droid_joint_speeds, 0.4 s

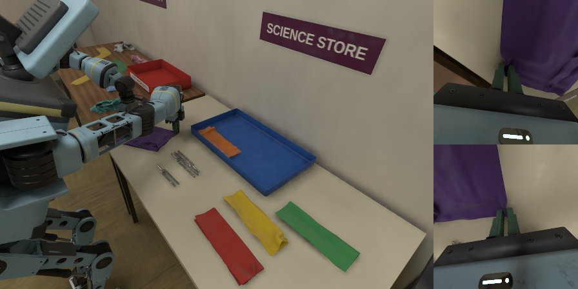R joints 109 -13 -90 29 83 -83 -77, 626 32 13, 0 -1 -100, 87 49 -1, 9. L joints 125 45 -116 104 90 -68 -4, 495 241 13, -1 -2 -100, -88 -47 2, 9. Torso joints 372. Base. Camera 105 -842 714, 53 58 -62, 75 -66 2

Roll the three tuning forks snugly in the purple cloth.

[0.00, 0.07, 0.00, 0.15, -0.01, 0.00, 0.10, 1.00, 0.00, 0.01, 0.00, 0.03, -0.02, 0.01, 0.04, 1.00, 0.000, 0.000, 0.000, 0.000]
